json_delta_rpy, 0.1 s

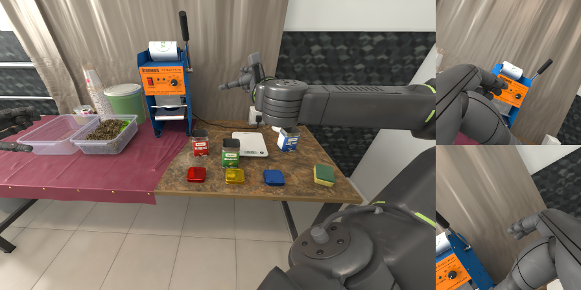R 441 -408 402, 97 10 -21, 15 -96 22, 81, tips 13 -11 103, 20 89 104, 5 90 105, -9 33 56, -18 32 51. L 588 24 350, -21 -97 -16, -88 25 -39, 81, tips 13 10 103, 18 -89 104, 3 -89 105, -11 -90 102, -24 -88 86. Camera 118 -60 514, 61 -55 -57, -67 -74 0

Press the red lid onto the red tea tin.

{"right": {"position": {"x": 3.8, "y": 2.0, "z": -9.1}, "rotation": {"roll": -3.0, "pitch": 1.4, "yaw": 2.3}}}
